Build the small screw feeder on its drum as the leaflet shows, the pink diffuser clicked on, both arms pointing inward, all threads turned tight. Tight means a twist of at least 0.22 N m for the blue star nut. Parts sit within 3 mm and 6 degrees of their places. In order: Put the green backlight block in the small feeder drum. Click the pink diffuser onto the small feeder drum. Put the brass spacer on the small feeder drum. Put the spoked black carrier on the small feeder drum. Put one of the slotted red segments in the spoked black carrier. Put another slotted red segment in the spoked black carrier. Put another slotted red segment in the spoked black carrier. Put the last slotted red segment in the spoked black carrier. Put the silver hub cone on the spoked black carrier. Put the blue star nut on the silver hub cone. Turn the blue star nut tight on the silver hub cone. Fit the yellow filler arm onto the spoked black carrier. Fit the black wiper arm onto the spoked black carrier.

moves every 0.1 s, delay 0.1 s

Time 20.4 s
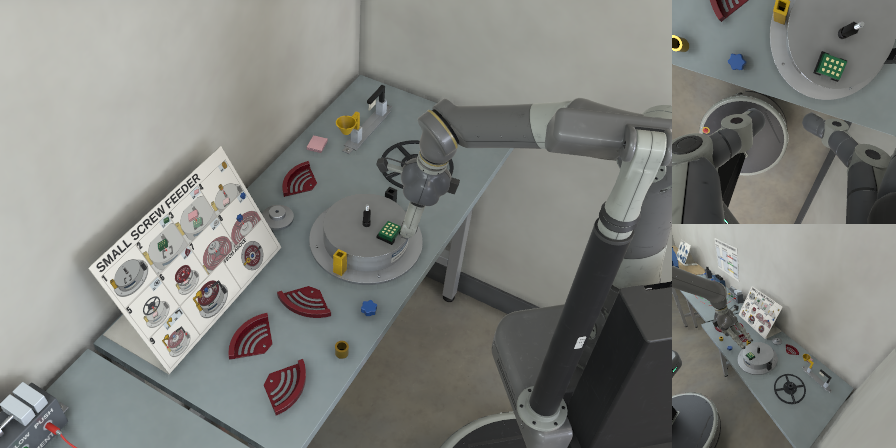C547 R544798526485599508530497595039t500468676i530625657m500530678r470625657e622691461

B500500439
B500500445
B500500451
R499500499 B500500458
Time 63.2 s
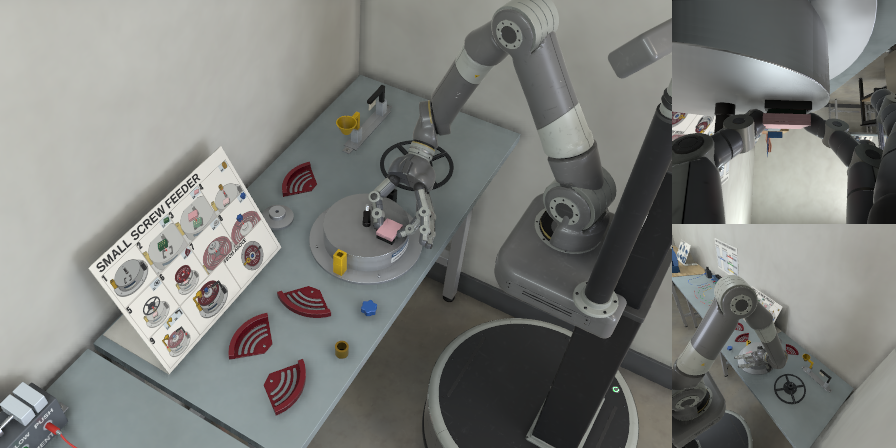C547 R535835553462561430587498450036t500470675i530594676m500530678r470595676e593706567

Rt500522492m500463484
R498501502
R499500503
R500500502
R500501501
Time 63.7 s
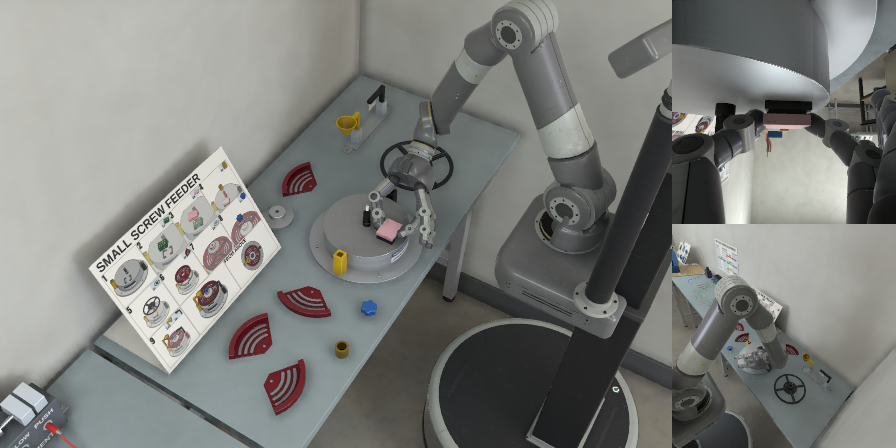C547 R535835553462561430587498450036t500470675i530594676m500530678r470595676e592706567

hold
R500502500
hold
R500502501
R500501503
R501501503
R501501503
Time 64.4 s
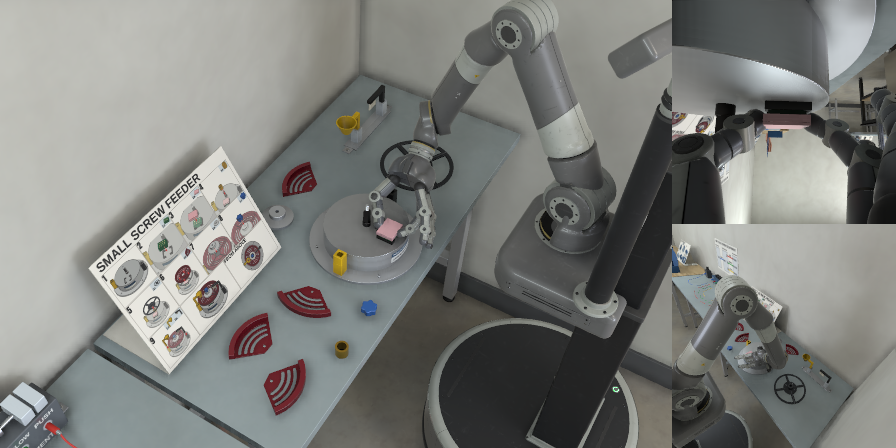C547 R535835554462561430587498450036t500470675i530594676m500530678r470595676e593706567

R501499503
R501500501
R500501500
R500502501
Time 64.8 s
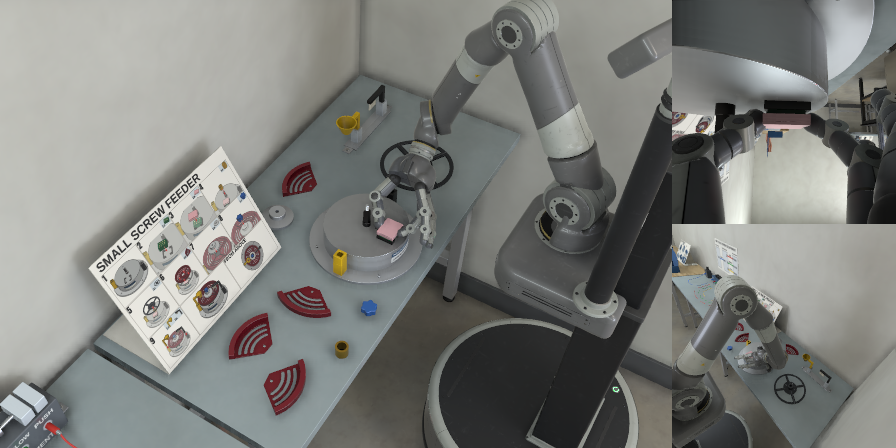C547 R535835554462561430587498450036t500470675i530594676m500530678r470595676e593706567

hold
R500502500
R501502501
R502501502
R502500501
R503500501
R503499500
